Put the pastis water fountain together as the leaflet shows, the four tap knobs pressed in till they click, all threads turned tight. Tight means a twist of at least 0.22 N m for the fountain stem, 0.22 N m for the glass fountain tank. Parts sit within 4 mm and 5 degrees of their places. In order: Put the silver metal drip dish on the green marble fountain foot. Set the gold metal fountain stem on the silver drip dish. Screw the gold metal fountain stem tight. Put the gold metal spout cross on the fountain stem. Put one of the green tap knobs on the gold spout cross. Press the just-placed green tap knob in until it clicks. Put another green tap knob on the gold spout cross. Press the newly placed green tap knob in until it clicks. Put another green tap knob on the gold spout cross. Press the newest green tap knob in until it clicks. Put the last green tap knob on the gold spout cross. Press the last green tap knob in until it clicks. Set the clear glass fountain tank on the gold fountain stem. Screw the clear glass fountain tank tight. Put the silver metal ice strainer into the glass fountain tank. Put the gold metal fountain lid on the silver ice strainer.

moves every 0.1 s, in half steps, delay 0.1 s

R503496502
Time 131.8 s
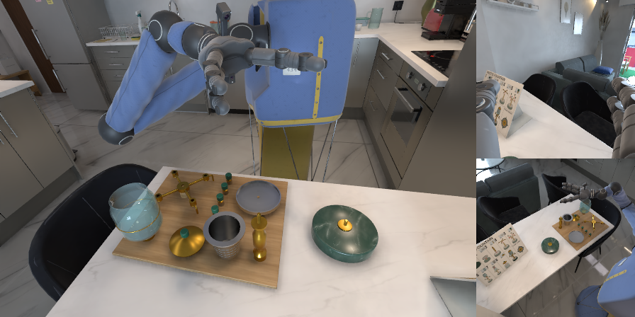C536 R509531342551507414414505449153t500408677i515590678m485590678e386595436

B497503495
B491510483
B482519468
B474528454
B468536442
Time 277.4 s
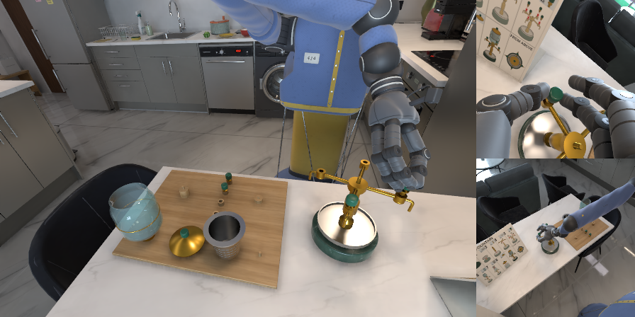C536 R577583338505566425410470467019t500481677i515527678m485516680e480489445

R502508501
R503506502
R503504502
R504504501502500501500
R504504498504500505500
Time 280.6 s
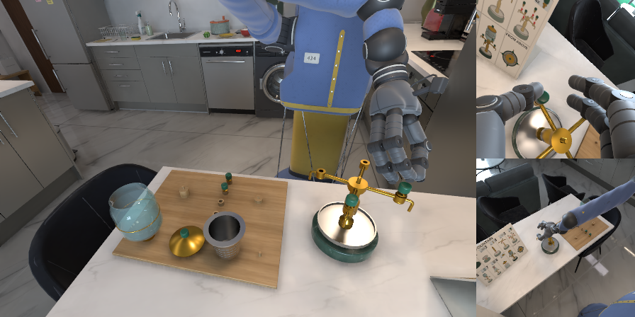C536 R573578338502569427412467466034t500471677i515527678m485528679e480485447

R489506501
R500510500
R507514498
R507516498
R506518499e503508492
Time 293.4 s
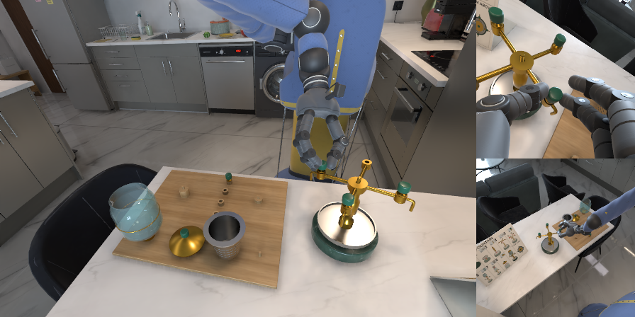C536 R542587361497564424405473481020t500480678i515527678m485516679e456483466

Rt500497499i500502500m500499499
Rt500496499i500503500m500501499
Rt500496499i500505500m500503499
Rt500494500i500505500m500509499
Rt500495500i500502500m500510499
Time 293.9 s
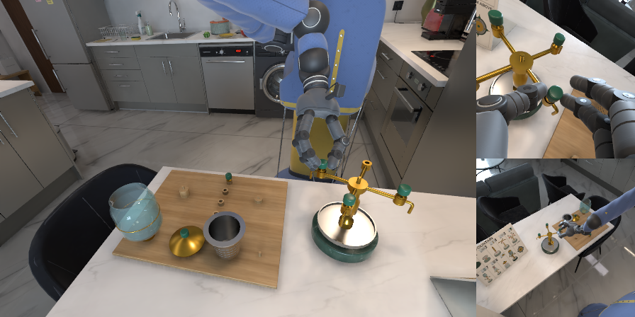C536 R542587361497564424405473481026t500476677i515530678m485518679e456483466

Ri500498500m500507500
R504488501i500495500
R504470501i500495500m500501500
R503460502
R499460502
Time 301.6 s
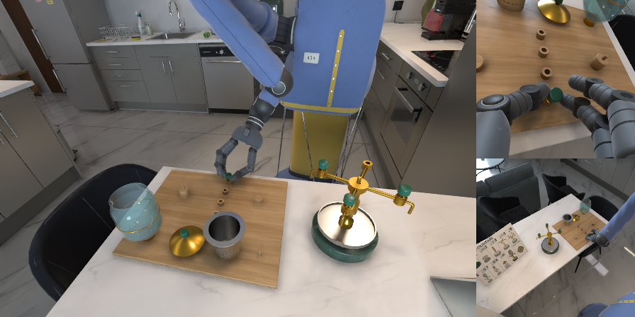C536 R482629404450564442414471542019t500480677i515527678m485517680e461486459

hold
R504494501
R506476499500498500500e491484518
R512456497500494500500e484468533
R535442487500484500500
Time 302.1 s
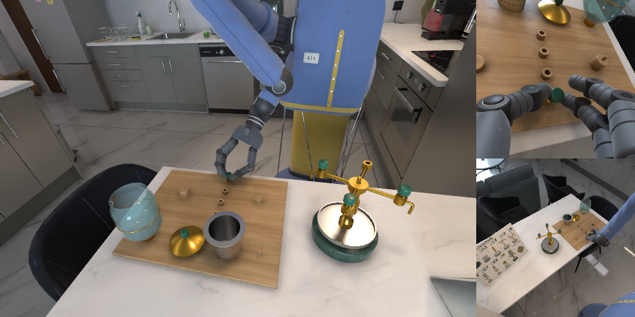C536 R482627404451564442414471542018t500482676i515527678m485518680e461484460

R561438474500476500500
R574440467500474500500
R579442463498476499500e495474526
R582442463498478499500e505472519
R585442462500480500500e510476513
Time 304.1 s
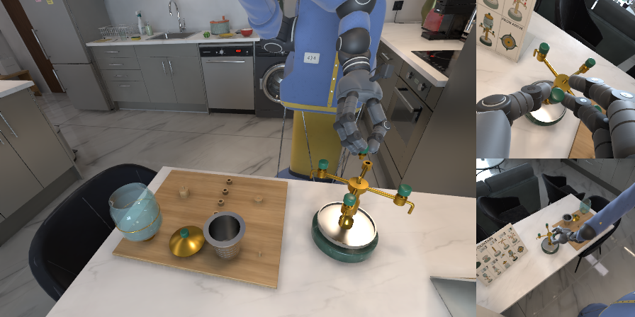C536 R568578362497565424406472480018t500483676i515527678m485518680e486462461

hold
R503500502500498500500
hold
hold
R502498501
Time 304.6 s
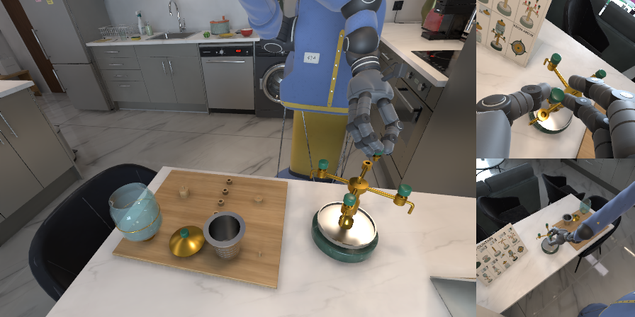C536 R572578360501565424407473476018t500483676i515527678m485518680e487463459

hold
hold
R501498511506504495500
R502498520515510491500
R502502520516510489500
R503508515515508491500
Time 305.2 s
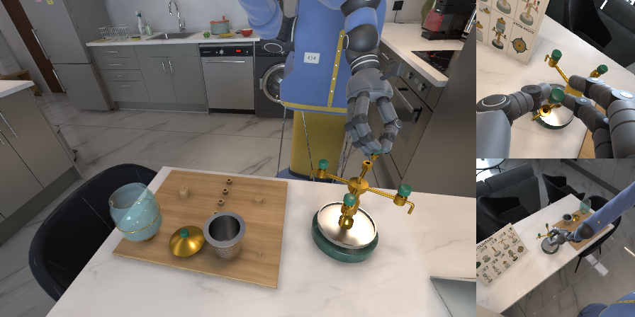C536 R572578362501568427405477478018t500483676i515527678m485518680e486463460

R501514508509506495500
R502514504
R503508502
R503502502
hold
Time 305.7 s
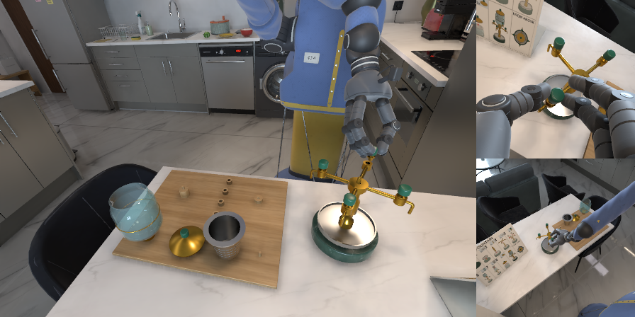C536 R572581365501573432403483481018t500483676i515527678m485518680e485465459

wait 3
R503500502
R503504502
R502506501
R503506500
R504508501
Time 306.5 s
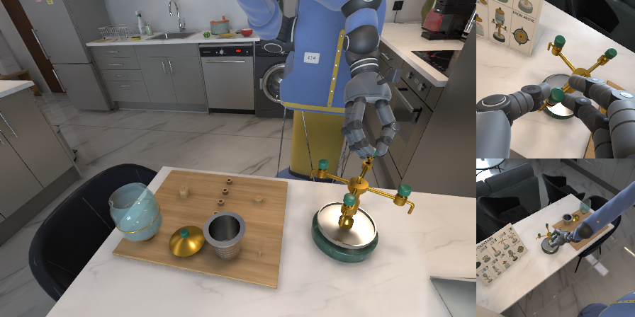C536 R572583365501573432403483481018t500483676i515527678m485518680e485465458

R503508502
R503508502
R502506501
R502506501
R503506502499500502500
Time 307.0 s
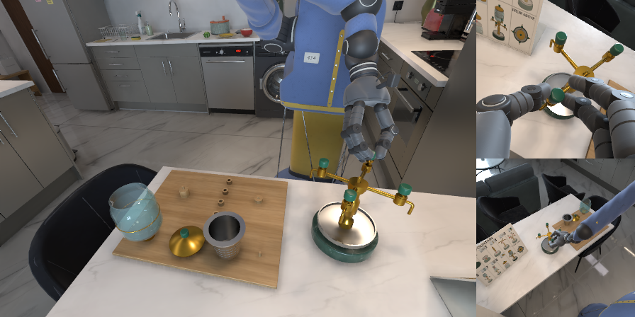C536 R572585365501573432403483481018t500483676i515527678m485518680e485467457

R505506504498500503500
R503498500500500500500
R503496500499500502500
hold
hold
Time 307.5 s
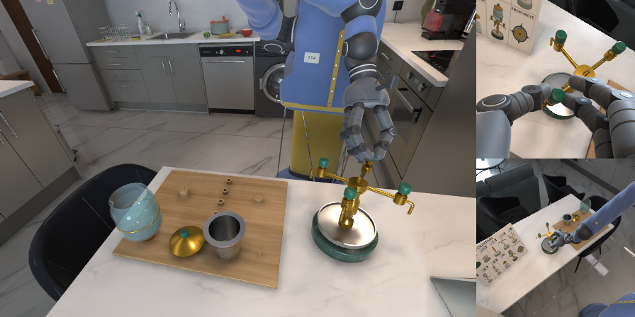C536 R572586365500573431404482481017t500483676i515527678m485519680e485467456

hold
hold
R504486501494496505500
R506476502489490511500
R506476505486486515500
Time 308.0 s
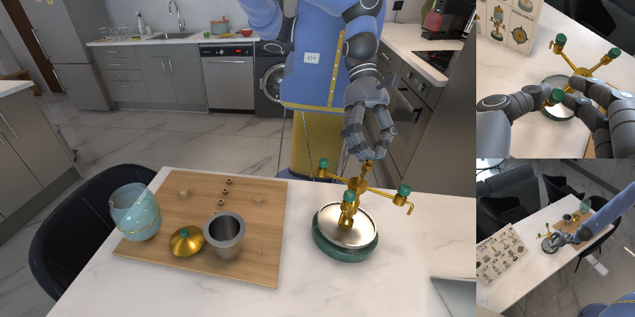C536 R572584365499570429405478479017t500483676i515527678m485519680e486466457

R505484504485486516500
R503494502487490513500
R504500501493494509500
R503500500496496505500
R502498501
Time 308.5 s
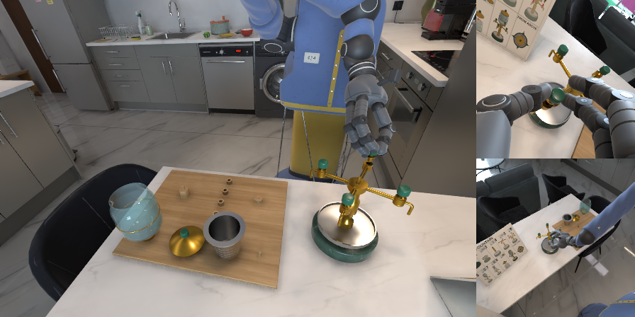C536 R573582365499563422410465473017t500483676i515527678m485519680e489463458

hold
R503498502
hold
hold
hold
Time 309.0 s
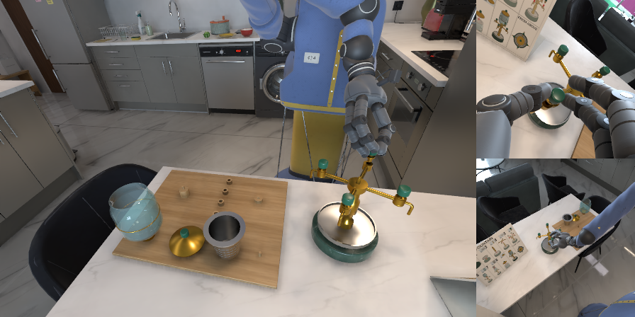C536 R573582365499563422410465473017t500483676i515527678m485519680e489463458

R503500500
R504502501
R504504501
R503506502
R502508501
R502508501
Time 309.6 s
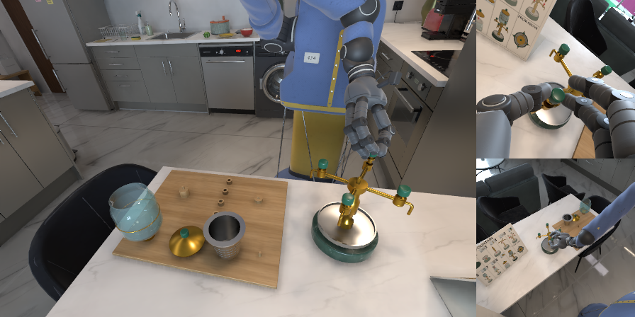C536 R573583365499563422410465473017t500483676i515527678m485519680e489464457

R503508502
R503508502
R503506500
R503504500
R503504502496500502500
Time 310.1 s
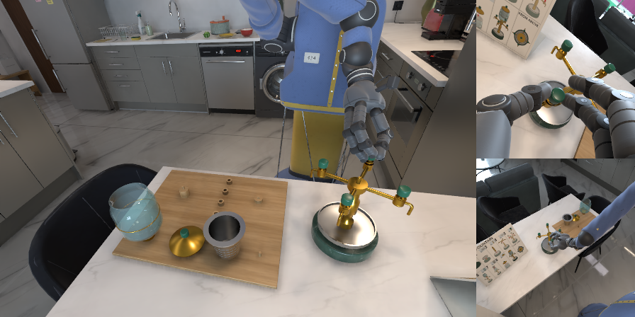C536 R573585365499563422410465473017t500483676i515527678m485519680e489466455

R505504504495500504500
R506506505494500505500
R506506505494500505500
hold
hold
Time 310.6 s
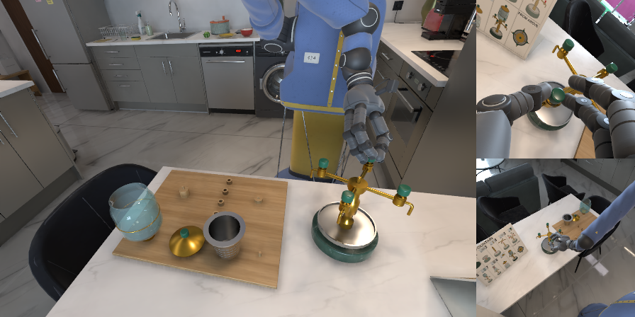C536 R573587366498559419411462474017t500483676i515527678m485519680e493466453

hold
hold
Rt500499501m500491497
Rt500499500m500497499
Ri500501500m500501500
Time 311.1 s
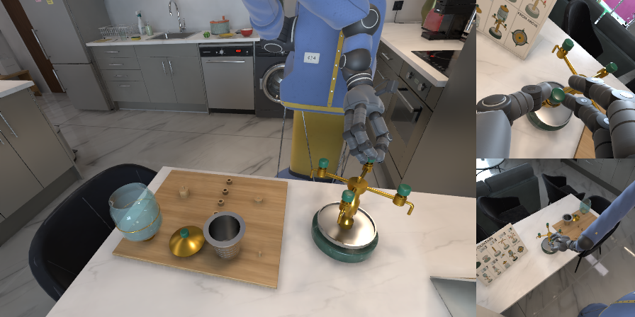C536 R573587366498559419411461475018t500483676i515527678m485519680e494466453

Rt500500499i500503500m500503500
Rt500498499i500504500m500504500
Rt500496500i500505500m500504500
Rt500491501i500504500m500509499
Ri500501500m500506499
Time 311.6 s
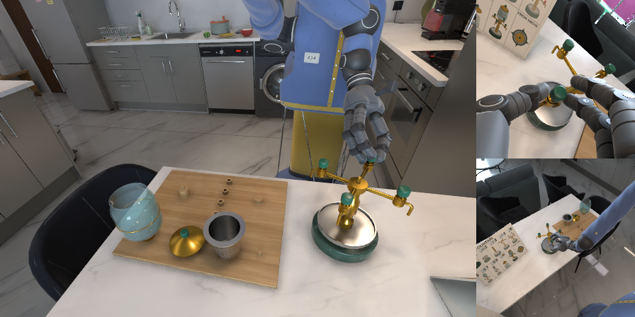C536 R573587366498559419411461475025t500479676i515531678m485523680e494466453

Ri500497500m500503498
Ri500495500
R502494501t500499500i500495500m500499499
R502478501500502500500e497488510
R502462501501502498500e491478521
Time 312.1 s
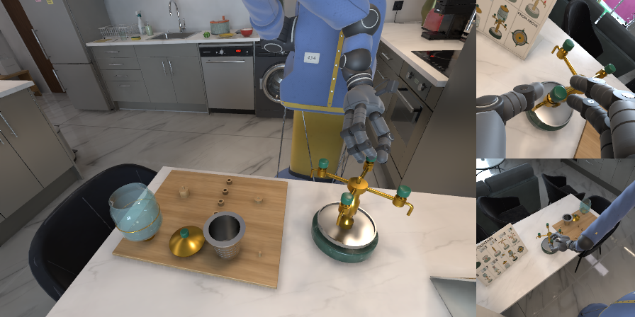C536 R573587366498559419411461475034t500472677i515528678m485527678e494466453

R499456502504504495500
R492464501505506494500
R478478498506506492500
R467490500506506492500
R466496501505506494500
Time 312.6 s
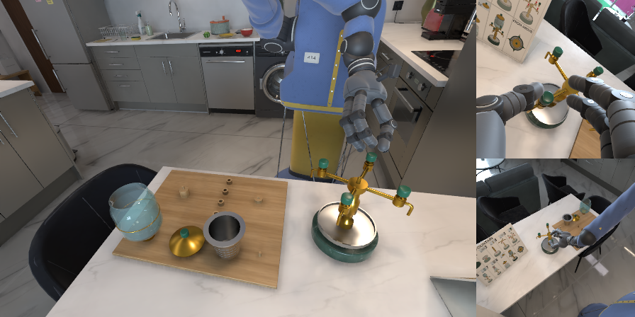C536 R570579366497562421409466477033t500472677i515527678m485527678e489461459

R475500503505504494500
R489506501
R499512502
R505516504
R506516505
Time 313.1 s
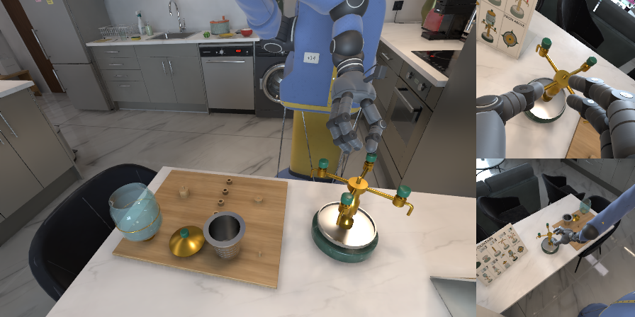C536 R564580366498564423407471479033t500472677i515527678m485527678e482464461

R506516505
R505518504e506508489
R502520501t500497501
R500520500t500494502
Rt500492503
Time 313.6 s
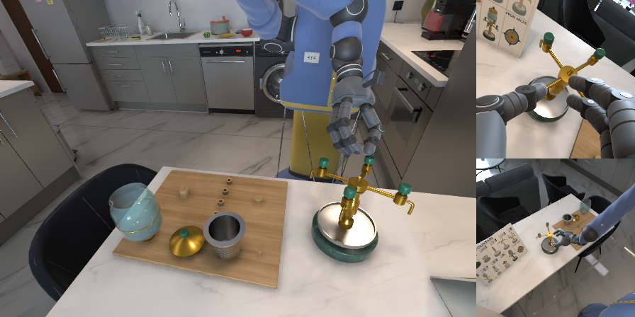C536 R565583367498564423406472479028t500477674i515527678m485527678e483465460

Rt500489504
Rt500487505
Rt500485505
R501514496t500480505i500504500m500503500
R501498496t500468504i500512500m500512500
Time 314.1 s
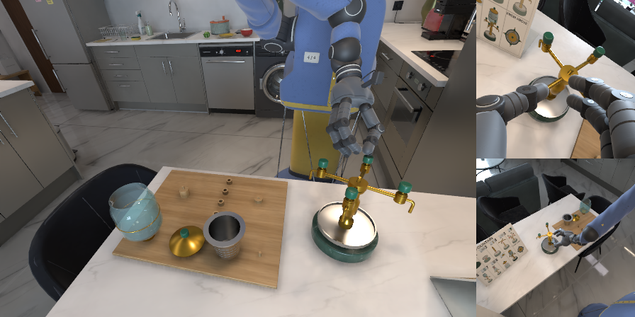C536 R565583367499564423406473479026t500479674i515527678m485527678e482465460

R498478496503502502500t500457503i500520500m500520500
R487460497509506495500t500449500i500525500m500525500
R466450499515512487500t500448492i500527500m500527500
R431456497512516481500t500478497i500528499m500527499
R407472493506518482500t500495501i500523499m500523499e411518552
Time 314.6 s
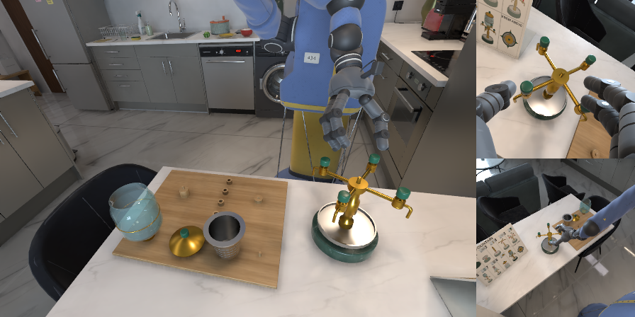C536 R561576366499569427404479482107t500425675i515554679m485554679e476463466

R397486493498520486500t500507504e421520550
R398490491493520492500t500506503m500507500e430520544
R399494493492518497500e435522541
R399494493494516498500e441522540
R397498493496516499500e442524541
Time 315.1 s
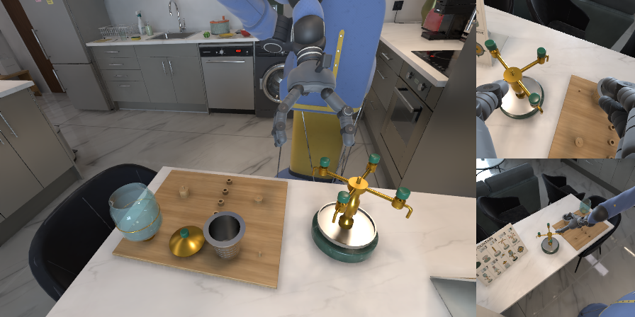C536 R533572364494568427400490499133t500422677i515576678m485577678e456467479

R397498493497516498500e445526541
R397500493498516499500e446528539
R397502493498516499500e451528537
R397504493500516497500e451530537
R397504493500514497500e453530537
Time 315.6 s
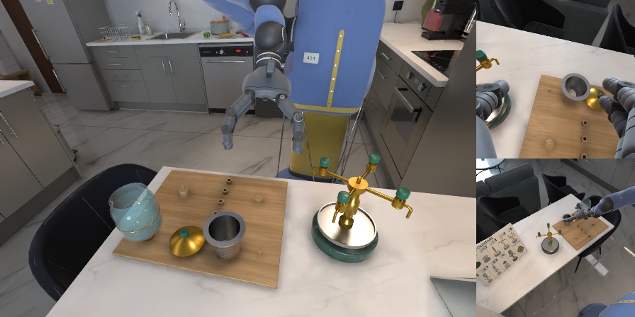C536 R504573362485567427401493513132t500422677i515576678m485577678e442473491

R398506494501514498500
R397506493505514496500
R398508491513514493500
R396510490521514489500e481518515
R397512489532514485500
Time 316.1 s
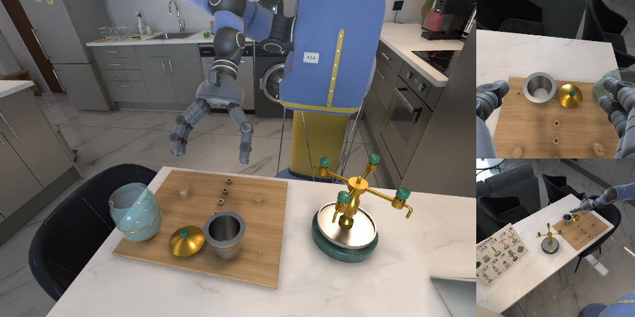C536 R475576360480571433403496526132t500422677i515576678m485577678e431481500

R399512487540514481500
R401514487547514478500
R403516488550514478500
R413516488546514480500
R425518489542512485500
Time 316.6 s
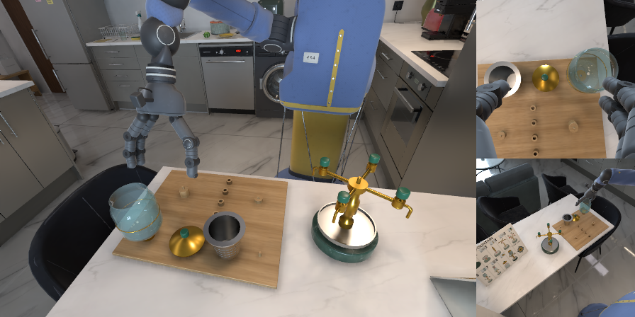C536 R447581358489594467407503537132t500422677i515576678m485577678e434483492

R431520492538512487500
R436520491532514492500
R442520493524512496500
R467510497513506500500
R492502501
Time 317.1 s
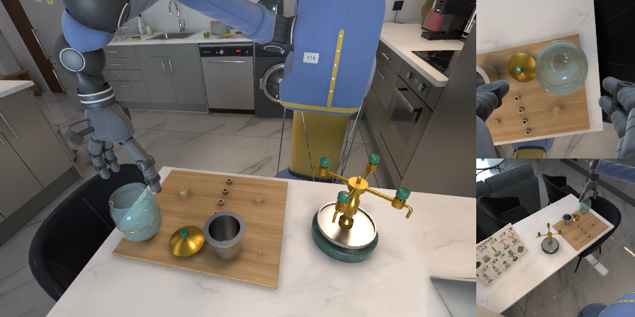C536 R427588356501600498412502548132t500422677i515576678m485577678e449490467

hold
hold
hold
hold
hold
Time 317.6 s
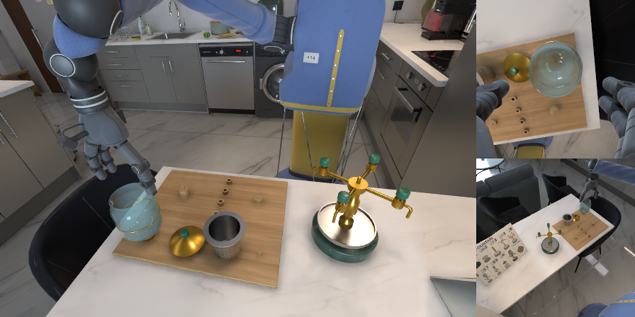C536 R426588356500600500413500549132t500422677i515576678m485577678e451490465

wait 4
R503496502
hold
hold
hold
R501520493t500503500i500498500m500499500
R497544485t500508501i500495501m500496501
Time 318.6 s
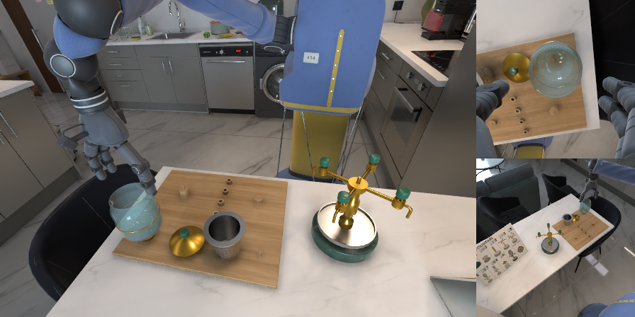C536 R426588356500600500413500549132t500422677i515576678m485577678e451490465

R495558486t500503500i500498500m500499500
R496558492t500506501i500496501m500496501
R500550497t500508501i500493501m500493501
R503540500t500510501i500492501m500492501
R503528502t500495499i500503499m500501499
